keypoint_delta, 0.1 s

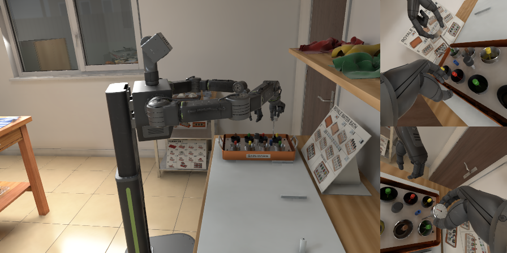R 405 491 1388, -1 100 -1, 61 1 79, 33, tips 13 16 105, 20 62 106, 5 61 105, -9 35 47, -18 35 43. L 333 548 1533, 0 100 0, -79 0 62, 26, tips 13 -20 105, 20 -59 105, 6 -59 106, -8 -33 55, -18 -33 50. Base. Camera 709, -2 35 94, 100 6 0

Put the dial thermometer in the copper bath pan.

R504501537512500511489499491t501513498i499493499m500494498r500499500l500500500 L500500501496500502503500496t500500500i500499500m500500500r500500500l500500500 B500500500
